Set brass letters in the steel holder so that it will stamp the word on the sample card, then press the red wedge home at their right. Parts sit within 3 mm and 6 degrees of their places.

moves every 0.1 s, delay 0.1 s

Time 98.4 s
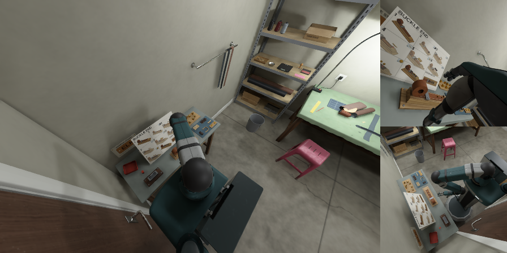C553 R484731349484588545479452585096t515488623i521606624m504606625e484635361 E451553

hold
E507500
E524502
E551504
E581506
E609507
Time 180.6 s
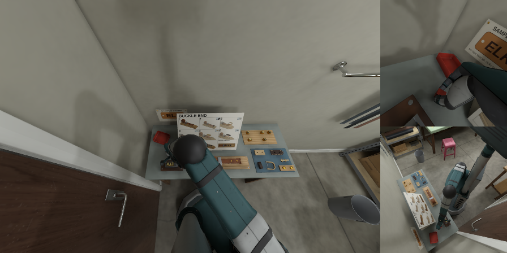C560 R460718321471595492473500596004t515532624i516559625m506544571e501585278 E555560

R505503499497522524500
R504503498498519524500
R503503498500515521500
R503503498501510515500
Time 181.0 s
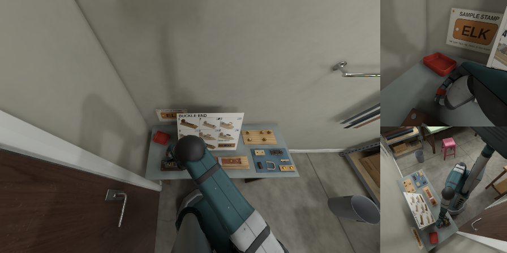C560 R460718321440580503504500600004t515532624i516559625m506544571e501592281 E555560

R502502499501505509500
R501501500501502504500
R500500500
hold
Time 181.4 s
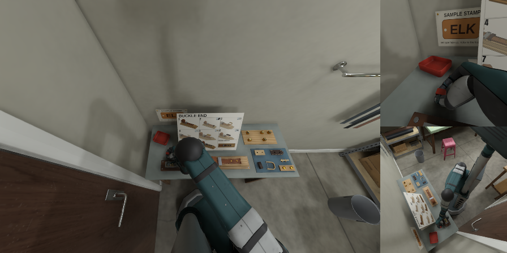C560 R461719321431572508511500599004t515532624i516559625m506544571e501595281 E555560

hold
Rt501501500i500499500
Rt501500500i500499500
Rt500498500i500502500
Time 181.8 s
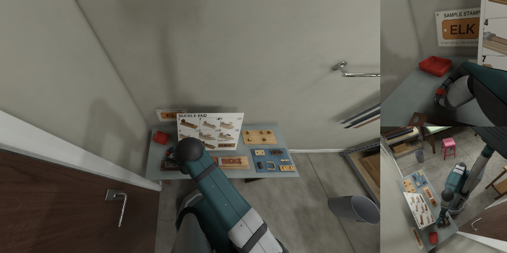C560 R461719321431572508511500599004t515532624i516559625m506544571e501595281 E555560

Rt500496500i500505500
Rt499492500i499510500m500500501
Rt500494500m500500502
hold
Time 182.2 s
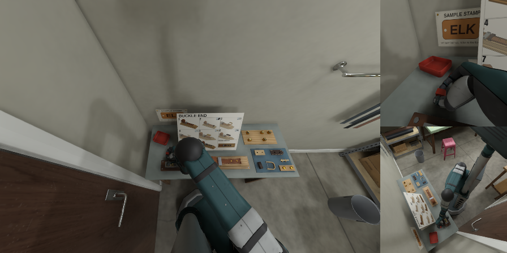C560 R461719321431572508511500599014t515526624i515566625m506544572e501595281 E555560

Rm500500502
Ri500501500
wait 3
R500498500501498498500
R500495500503496495500
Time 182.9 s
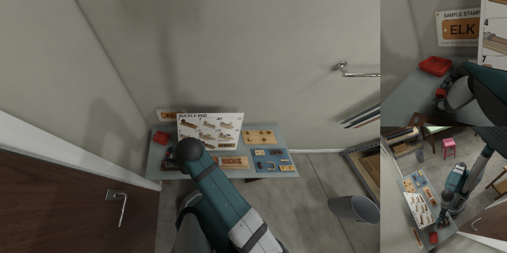C560 R461719321431572508511499599017t515524624i515569625m506544574e501595281 E555560

R499493500506493492500
R498493499509489489500
R498492499512486485500
R498492499513483482500
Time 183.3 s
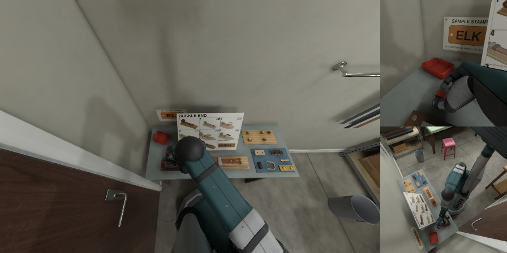C560 R460716321441580508497488599017t515524624i515569625m506544574e501591280 E555560

R497492498514482480500
R496493498515481480500
R497494497515481480500
R497495497515481480500
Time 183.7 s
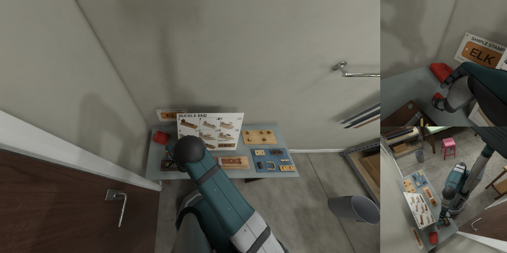C560 R460713320463592514466473590017t515524624i515569625m506544574e500586278 E555560

R497496497515481480500
R497496497516480481500
R497497496516480481500
R498498496516480481500
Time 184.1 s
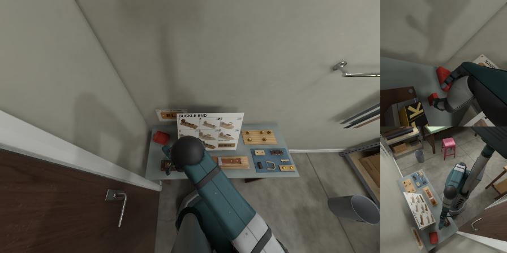C560 R460712320485595528434469568017t515524624i515569625m506544574e499583276 E555560

R498499496516481481500
R498501496516481481500
R498502497515481482500
R499503497515482482500
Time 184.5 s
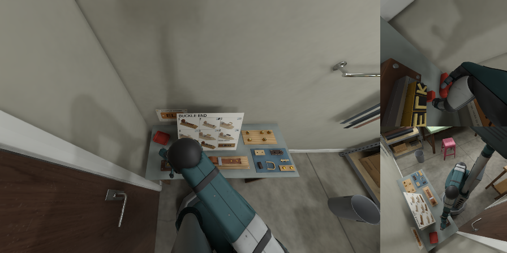C560 R460712319500588548411478539017t515524624i515569625m506544574e497583274 E555560

R500505497514484484500
R500506497512486487500
R500507497509489490500
R500509498507491492500
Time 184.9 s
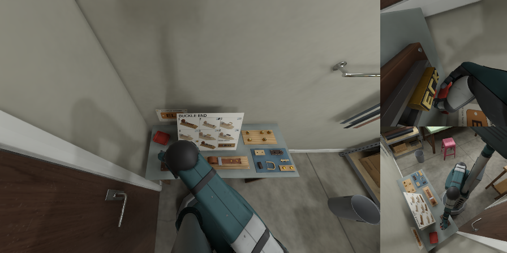C560 R460713319505576564401494515017t515524624i515569625m506544574e495586273 E555560

R500509499505494495500
R500508499503497497500
R500505500
hold
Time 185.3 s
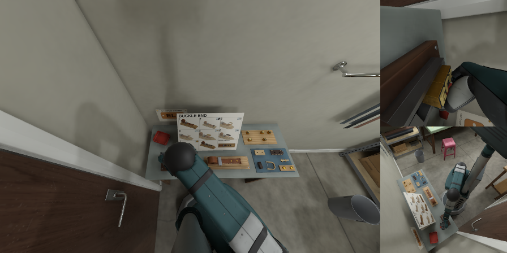C560 R460717318505572570400500507017t515524624i515569625m506544574e494589274 E555560

hold
hold
Rt500505500i500496500
hold
Ri500496500
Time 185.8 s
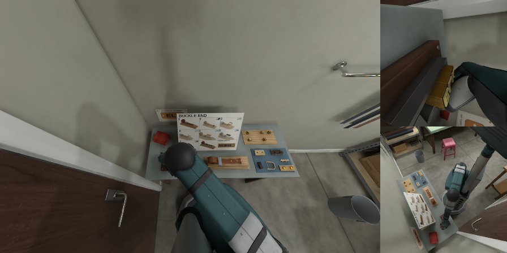C560 R460717318505572569400500508013t515527624i515567625m506544574e494589274 E555560

Rt500504500i500496500
Ri500496500
Rt500503500i500496500
Rt500501499i500498499
Rm500500498
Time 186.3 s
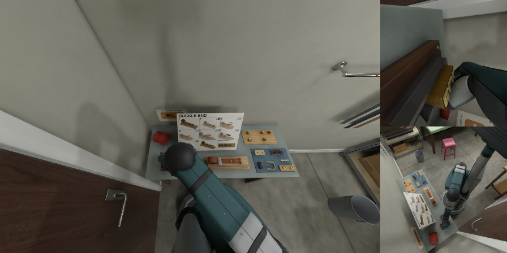C560 R460717318505572569400500508009t515530624i515564626m506544574e494589274 E555560

hold
Rt500503500i500498500m500500497
hold
hold
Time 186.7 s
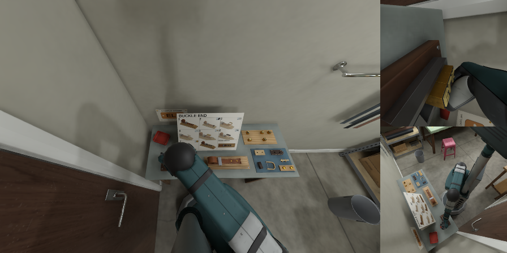C560 R460717318505572569400500508009t515529624i515563625m506544571e494589274 E555560

hold
R500500500496502500500
R500500501492505501500
R500499502486510502500
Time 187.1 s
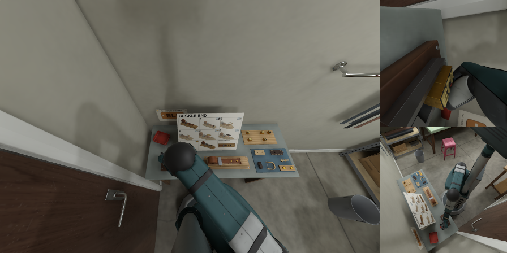C560 R460717318507576565401500511009t515530624i515564625m506544571e495588274 E555560

R499499503481514503500
R499498504479518505500
R499498504479521507500
R499499503480523508500
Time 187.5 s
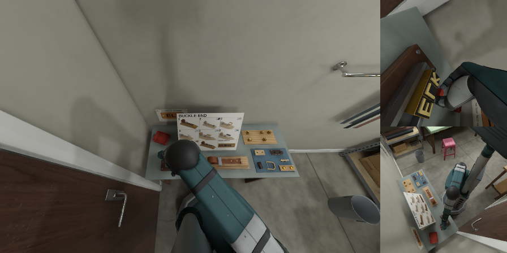C560 R460717319514592538406499535009t515530624i515563625m506544571e497583274 E555560

R500499504481524509500
R501499504483525510500
R501499503485525511500
R502500502487525513500
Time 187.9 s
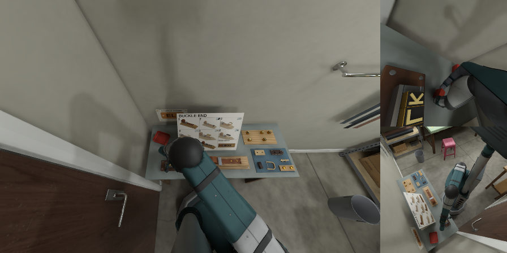C560 R460717319508599509425500566009t515530624i515563625m506544571e499582275 E555560

R503500502488526514500
R503501502489526515500
R503501502490526516500
R504501501492525517500
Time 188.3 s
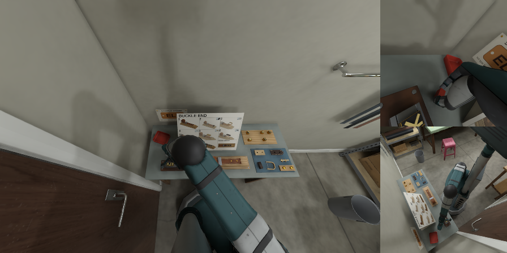C560 R460717319486599493456500590009t515530624i515563625m506544571e501583277 E555560

R505501500493524519500
R505502499495523520500
R505503499496522522500
R504503499498520522500
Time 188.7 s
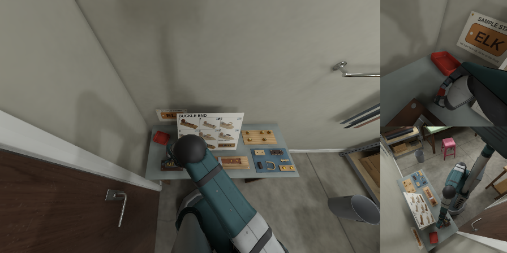C560 R461718319456590495489500599009t515530624i515563625m506544571e501586279 E555560

R503503499499516521500
R502502499500511516500
R502501499500506510500
R500500500500500500500
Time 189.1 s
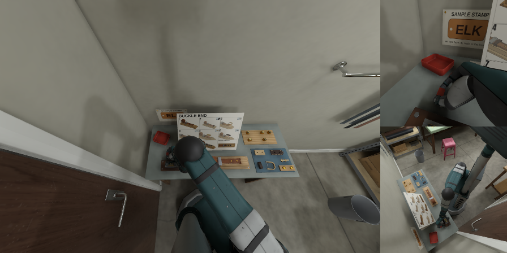C560 R461718319436577504507500600009t515530624i515563625m506544571e501592280 E555560

R499498500500495492500
R499494500500495492500
R500490500
R500485500
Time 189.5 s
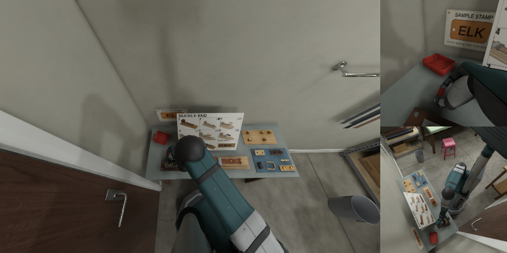C560 R461716319442582501501500600009t515530624i515563625m506544571e501588279 E555560

R500482500
R500484500
R500488500
R499494500
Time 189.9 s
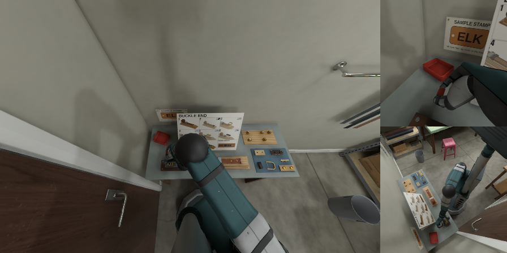C560 R461710319442582501501500600008t515530624i515563625m506544571e503582278 E555560

R499498499
R500500499
hold
R501499499t501504499i501496499
R503495496501500500500t501506498i501494498m500500497
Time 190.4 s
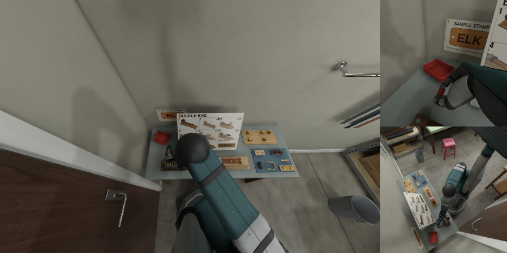C560 R461709319442582501501500600007t515531624i515563625m506544571e503581278 E555560

R507491491503499501500t501506498
R514486482505499502500m500500497
R520484474507499503500t500506499m500500497
R524485469508499504500m500500497
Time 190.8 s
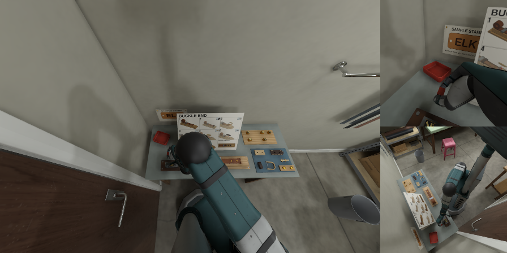C560 R466704312441580505500493600006t516531624i516562625m506544567e504577277 E555560

R525488467508499504500
R522493471508499503500
R518498476507499502500
R511503484504499502500
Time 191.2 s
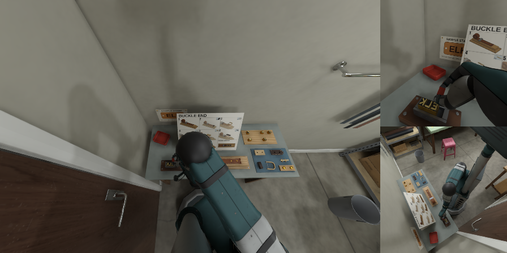C560 R476700301437577513499482598006t515532624i516562625m507544565e503580278 E555560

R506507491502500501500
R502505496
hold
hold
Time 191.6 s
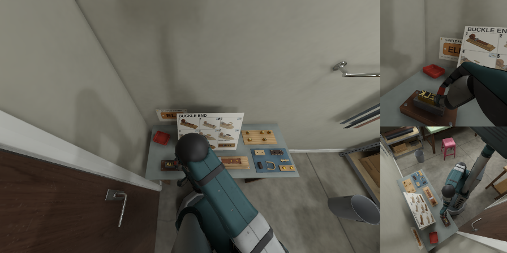C560 R477702299436576514499480598006t515532624i516562625m507544565e503583279 E555560

R499504499
R499508499500499499500
R498508500
R497506500
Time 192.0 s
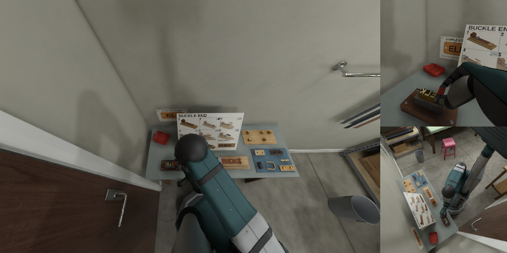C560 R477704298437576514498480598005t515532624i516562625m507544565e502585279 E555560

R498506500500500501500
R500507500
R501505498
R501502497
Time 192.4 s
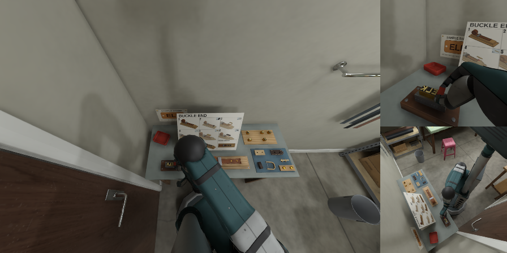C560 R477707298436576514498480598006t515532624i516562625m507544565e501588279 E555560

R500501499495501498500
R500501502489502495500
R500500503487502494500
R500500503488502494500
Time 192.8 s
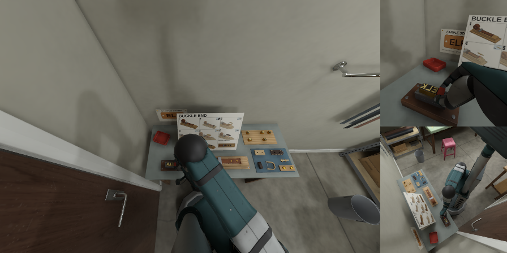C560 R477707298440580506500493600007t515532624i515563625m507544565e502582278 E555560

R500501502492501496500
R500502501
R500502501499500499500
hold
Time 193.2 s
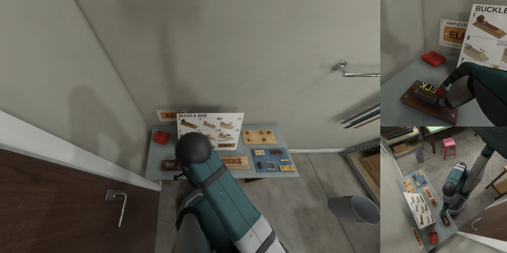C560 R477708299444583501501500600007t515531624i515563625m507544565e503579277 E555560

R500500500
hold
Rt501504499i501495499
Rt500501500i500498500
Rt500499500i500501500
Rt500497500i500503500
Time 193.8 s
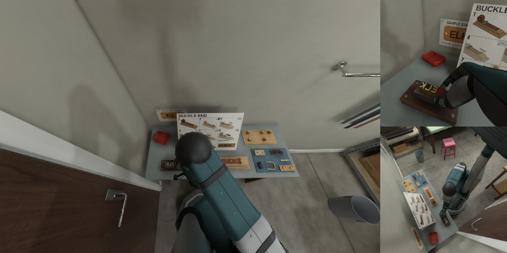C560 R476708299444583501501500600009t515530625i515564625m506544565e503579277 E555560

Rt500495500i500505500
Rt500494500i500507500m500499503
Rt500496500i500504500m500498504
Rm500500506
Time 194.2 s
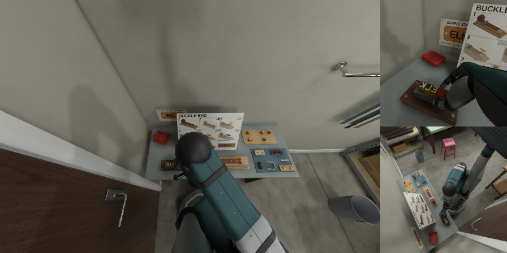C560 R477708299444583500501500600017t515524625i516570625m506543568e503579277 E555560

Rm500501506
hold
hold
R500494500501499500500m500500501
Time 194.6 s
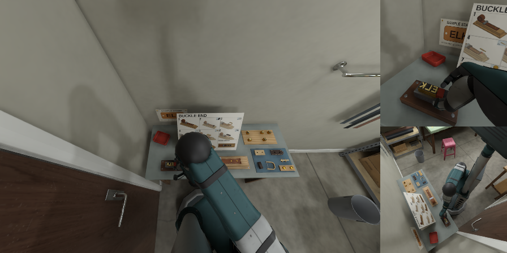C560 R476708299444583500501500600018t515524624i516570625m506544573e503579277 E555560

R501490499502498499500
R502489498504495496500
R502491497507491492500
R502494495510486488500
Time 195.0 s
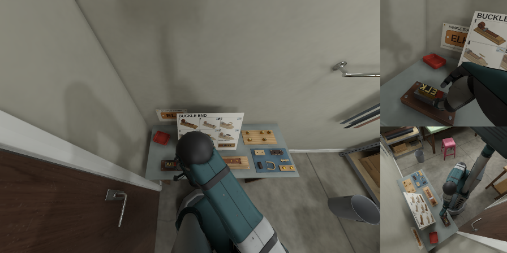C560 R477705299447585501495495600018t515524624i516570625m507544574e504576276 E555560

R503496493513483486500
R504498492514482485500
R504500492514482485500
R503501493512484487500
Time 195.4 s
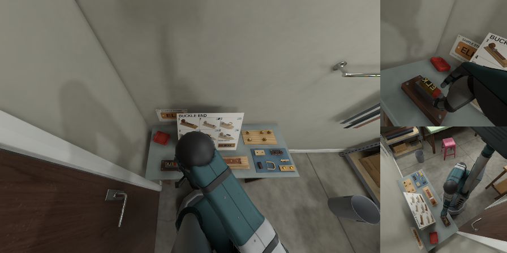C560 R480704296467594509465479591018t515524624i516570625m507544574e504573275 E555560

R502503495510487490500
R501504496507491493500
R501506497504495496500
R498506498502497498500
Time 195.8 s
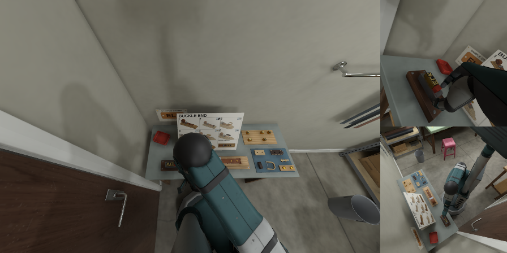C560 R481705294477596516450474583018t515524624i516570625m507544574e502575275 E555560

R496507499
R498508498
R501508497
R503510496
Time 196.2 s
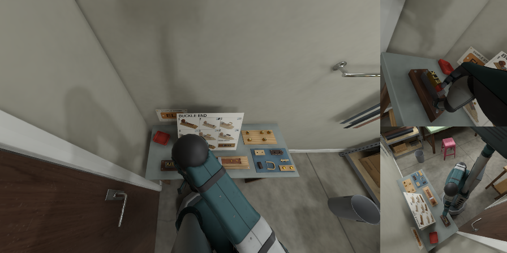C560 R480708294476596517449473582019t515524624i515573625m507544574e501578275 E555560

R503512496i500496500
R503512496i500494500
Ri500492500
R501511499i500489500
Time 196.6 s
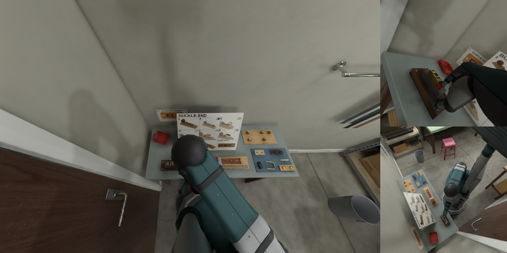C560 R481708293475595519449471581021t515524624i515577626m507544574e500580277 E555560

Ri500488499
Ri500487499
R502511498i501485498
Ri501484498
R500507500i501483498
